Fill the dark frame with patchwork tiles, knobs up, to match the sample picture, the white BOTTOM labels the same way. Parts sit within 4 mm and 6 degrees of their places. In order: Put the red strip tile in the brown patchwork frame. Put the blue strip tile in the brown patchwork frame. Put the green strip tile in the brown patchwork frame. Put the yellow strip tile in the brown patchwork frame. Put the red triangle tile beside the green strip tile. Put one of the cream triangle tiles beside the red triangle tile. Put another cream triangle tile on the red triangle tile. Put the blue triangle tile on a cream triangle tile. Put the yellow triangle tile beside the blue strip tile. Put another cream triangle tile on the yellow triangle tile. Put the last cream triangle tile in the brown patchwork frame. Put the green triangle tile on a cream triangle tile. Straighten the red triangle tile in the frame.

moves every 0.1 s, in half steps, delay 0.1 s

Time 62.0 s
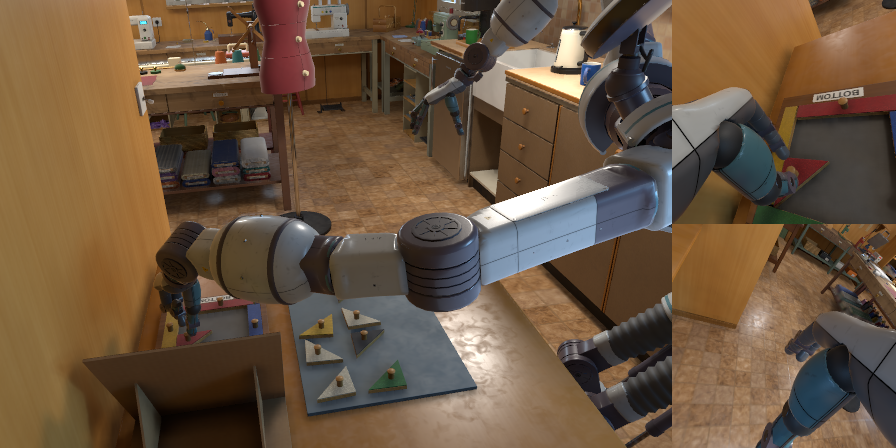C527 R578634682501600500403501524119t521486652i530630654m506630655e680500650 L418671487500600500570499429012t521466653i523421655m509446590e537604422

L578478580500492500500e515466459
L585494589500492500500e512474470
L586498591500492500500e508480480
L588504590501492497500e505484488
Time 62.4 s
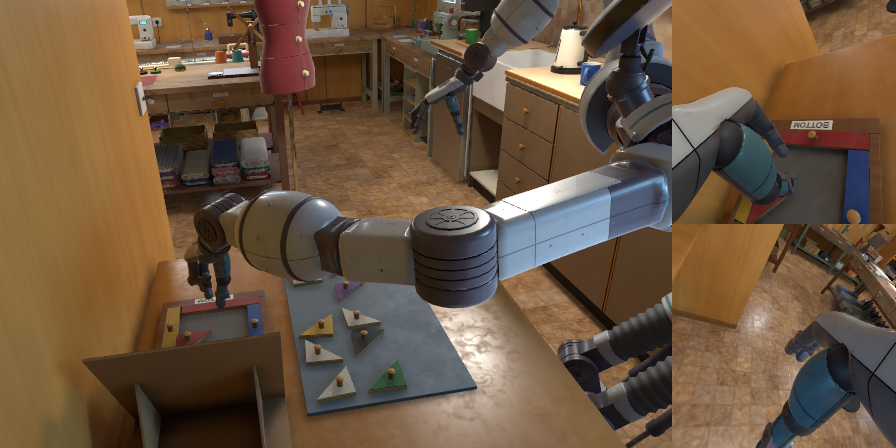C527 R579634682500600500403500524119t521486652i530630654m506630655e680500650 L431666501500600499574500433012t521465653i523419655m509446592e539599416

L586500591501492497500e498482501
L586500591501492497500
L586500591499492498500
L585500589500490500500
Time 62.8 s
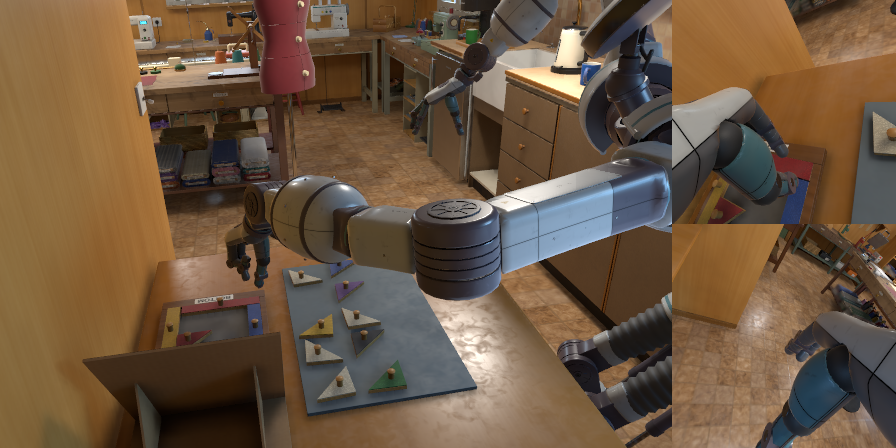C527 R578634682501600500403501524119t521486652i530630654m506630655e680500650 L451667522500600500578499438011t521464653i523419655m509446592e539595417

L584502588500490500500e486496530
L575508579e485498532
L562514565499496498500e487504531
L541526542501496497500e491512522
